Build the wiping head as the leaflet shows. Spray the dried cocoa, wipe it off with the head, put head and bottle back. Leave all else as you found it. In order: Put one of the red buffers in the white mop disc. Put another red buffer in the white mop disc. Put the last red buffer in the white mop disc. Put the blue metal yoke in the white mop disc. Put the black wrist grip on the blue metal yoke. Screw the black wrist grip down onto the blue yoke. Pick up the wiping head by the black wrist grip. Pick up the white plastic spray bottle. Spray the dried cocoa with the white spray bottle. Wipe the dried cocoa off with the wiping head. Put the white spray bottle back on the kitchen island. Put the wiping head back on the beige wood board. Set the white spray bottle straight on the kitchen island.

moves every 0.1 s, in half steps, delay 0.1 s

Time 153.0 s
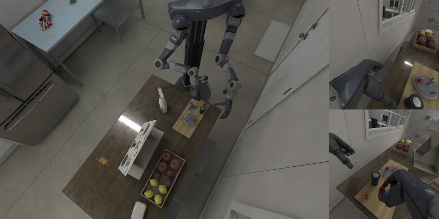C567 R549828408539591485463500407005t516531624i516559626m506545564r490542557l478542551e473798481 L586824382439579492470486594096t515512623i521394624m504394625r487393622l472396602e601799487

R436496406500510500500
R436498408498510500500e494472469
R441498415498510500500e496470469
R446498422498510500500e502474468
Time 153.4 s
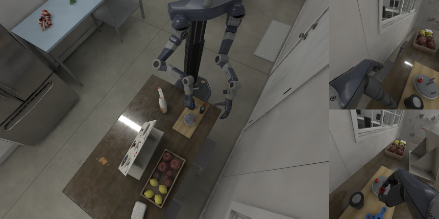C567 R535827387538591482456500410005t516531624i516559625m506545563r490542556l478542551e471792475 L586824382439579492470486594096t515512623i521394624m504394625r487393622l472396602e601799487

R455506433498508502500
R464520451498506502500
R478528471498504500500
R491530489
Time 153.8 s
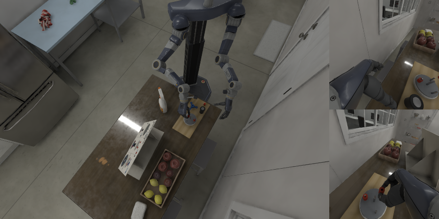C567 R526830373537591479452500412005t516531624i516559625m506545563r490542556l478542551e473790471 L586824382439579492470486594096t515512623i521394624m504394625r487393622l472396602e601799487

R498522498
R502510502
hold
hold
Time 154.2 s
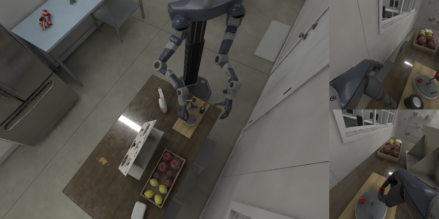C567 R525834372537590479451499413005t516531624i516559625m506545563r490542556l478542551e474791471 L586824382439579492470486594096t515512623i521394624m504394625r487393622l472396602e601799487

Rt500512497
hold
hold
R499500504
